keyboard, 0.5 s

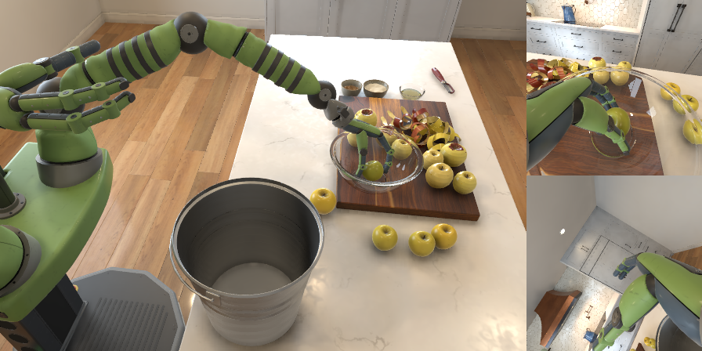R -193 242 444, 87 -10 49, 49 -5 -87, 118, tips 15 -28 141, 23 110 144, 6 110 144. L 285 792 851, 14 82 -56, -97 0 -23, 64, tips 16 -1 146, 23 -79 145, 6 -80 145. Camera 857, -1 69 73, 100 2 0

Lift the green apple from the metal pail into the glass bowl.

L> a1 r4 w1 z16 thumb 0 12 -2 index 0 -12 -1 middle 0 -11 -1
